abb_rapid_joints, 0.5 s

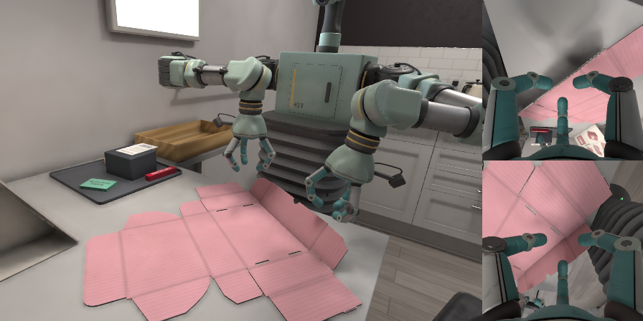R joints 90 21 -88 118 -126 111 74, 392 -35 104, 1 0 -100, -98 22 -1, 53, tips 0 -35 136, 29 17 136, -29 17 136. L joints 76 56 -76 124 -127 101 83, 429 215 83, 10 -20 -98, 68 73 -8, 35, tips 0 26 133, 22 -13 132, -22 -13 132. Torso joints 329. Base. Camera 978 379 381, -76 -56 -34, -61 79 5
T_ROB_R: MoveAbsJ [90.3,20.5,-88.5,118.3,-125.8,111.1,74.1], vmax, fine, tool0;
T_ROB_R: g_MoveTo 52.6;
T_ROB_R: Set_thumb [0.0,-34.7,136.2];
T_ROB_R: Set_index [29.4,17.0,135.6];
T_ROB_R: Set_middle [-29.5,17.3,135.6];
T_ROB_L: MoveAbsJ [76.2,56.0,-75.5,123.8,-126.8,101.0,82.5], vmax, fine, tool0;
T_ROB_L: g_MoveTo 35.1;
T_ROB_L: Set_thumb [0.0,25.8,132.8];
T_ROB_L: Set_index [21.7,-12.6,132.4];
T_ROB_L: Set_middle [-22.2,-12.8,132.2];
Set_torso [328.5];
Set_base [0.0,0.0,0.0];

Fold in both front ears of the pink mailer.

T_ROB_R: MoveAbsJ [85.4,13.7,-87.8,129.3,-131.1,114.8,95.2], vmax, fine, tool0;
T_ROB_R: g_MoveTo 38.1;
T_ROB_R: Set_thumb [0.0,-28.7,132.6];
T_ROB_R: Set_index [22.0,12.7,132.8];
T_ROB_R: Set_middle [-22.0,12.4,132.7];
T_ROB_L: MoveAbsJ [80.3,54.7,-79.9,112.5,-132.2,114.1,94.4], vmax, fine, tool0;
T_ROB_L: g_MoveTo 26.8;
T_ROB_L: Set_thumb [0.0,22.9,131.4];
T_ROB_L: Set_index [18.6,-10.9,131.2];
T_ROB_L: Set_middle [-19.0,-10.9,131.2];
Set_base [0.1,0.0,0.0];
